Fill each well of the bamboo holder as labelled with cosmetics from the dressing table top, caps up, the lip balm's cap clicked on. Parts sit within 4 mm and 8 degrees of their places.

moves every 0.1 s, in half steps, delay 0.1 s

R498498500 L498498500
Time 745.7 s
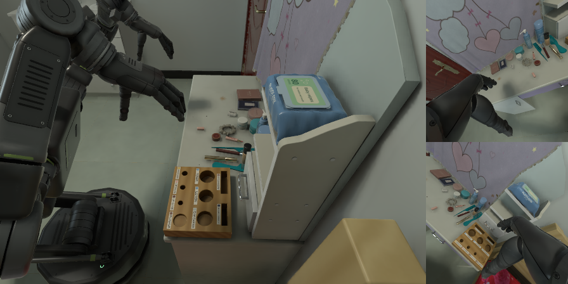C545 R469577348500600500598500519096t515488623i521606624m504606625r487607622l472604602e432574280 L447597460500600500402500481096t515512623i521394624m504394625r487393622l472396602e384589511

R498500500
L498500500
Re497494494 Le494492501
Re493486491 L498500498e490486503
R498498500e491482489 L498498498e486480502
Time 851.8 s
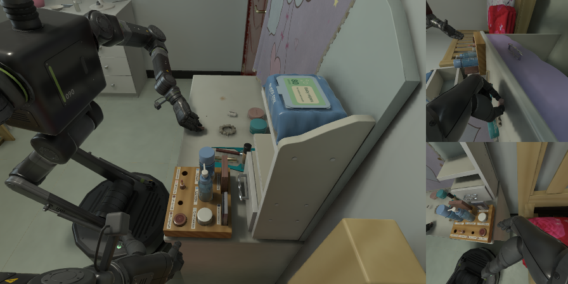C545 R470621299473562574587549490096t515488623i521606624m504606625r487607622l472604602e384571269 L487659430577564497503500600004t515469624i516444625m506456573r490459565l479461559e431606527

L502478494498496504500m500500497r500500497l500500498
L507466480491492509500r500499498
L513462461483484517500
L514462447478478524500
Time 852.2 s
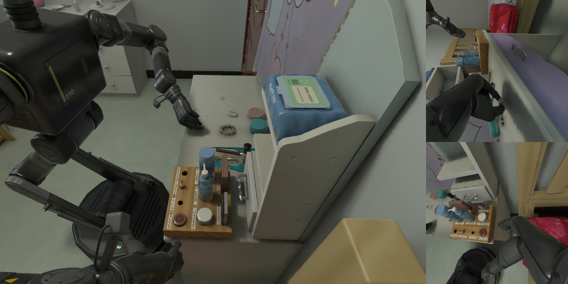C545 R470621299473562574587549490096t515488623i521606624m504606625r487607622l472604602e384571269 L488656428575566498501503600003t515468625i516444626m506456569r490459561l479461556e432606527

L516462443478474526500
L512462443476474526500
L510462443476474526500
L506462445474474526500
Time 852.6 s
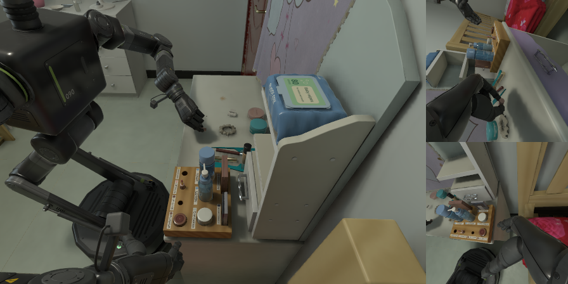C545 R470622299473562574587549490096t515488623i521606624m504606625r487607622l472604602e384571269 L490648416561579498480519596003t515468625i516444626m506456569r490459561l479461556e441616515

L504462446474474526500
L503462450476474526500
L501462450476474526500
L497462450474474528500
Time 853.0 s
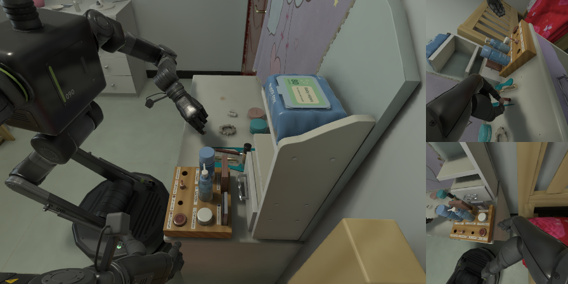C545 R470622299473562574587549490096t515488623i521606624m504606625r487607622l472604602e384571269 L491642406549587493462528588003t515468625i516444626m506456569r490459561l479461556e445621507

L493464450474474526500
L491462453476474526500
L489464453476474526500e517524431
L487464453476474526500
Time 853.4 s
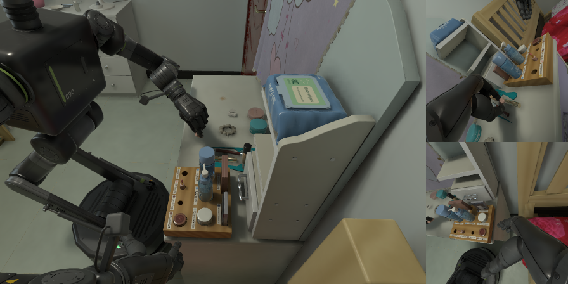C545 R470622299473562574587549490096t515488623i521606624m504606625r487607622l472604602e384571269 L489635395534593485441533573003t515468625i516444626m506456569r490459561l479461556e449628493

L485466453476474526500
L481468453474474528500
L479472451474474528500
L479476449476474526500
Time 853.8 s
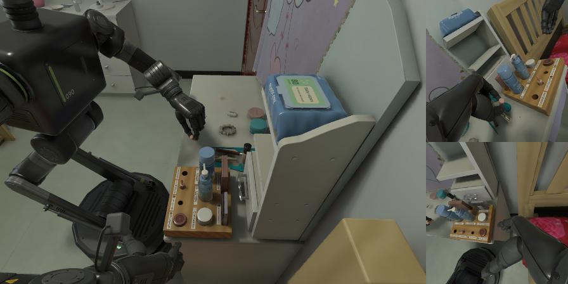C545 R470622299473562574587549490096t515488623i521606624m504606625r487607622l472604602e384571269 L486629385520594473423532555003t515468625i516444626m506456569r490459561l479461556e451633479

L478480447476474526500e495516422
L480484445476474526500e506502435
L482490441476474526500e515490449
L486500439476474526500e507494449
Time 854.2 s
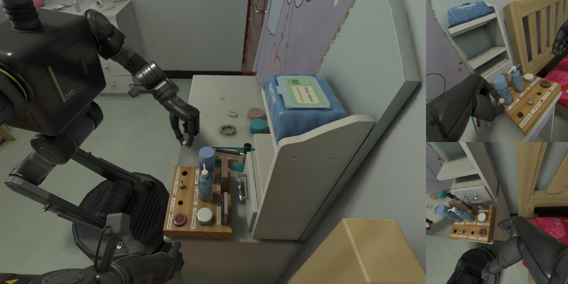C545 R470622299473562574587549490096t515488623i521606624m504606625r487607622l472604602e384571269 L482625373508591459409524535003t515468625i516444626m506456569r490459561l479461556e451636464

L488510437474474526500e486508443
L492524438474474528500
L496536444476474526500
L501542460479478521500
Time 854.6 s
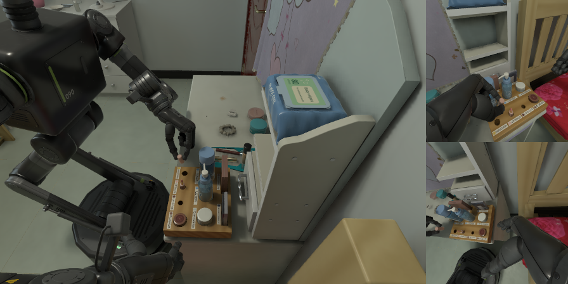C545 R470622299473562574587549490096t515488623i521606624m504606625r487607622l472604602e384571269 L479627360501583445402511515003t515468625i516444626m506456569r490459561l479461556e449637453

L501540478485486513500
L502530494492492507500
hold
hold
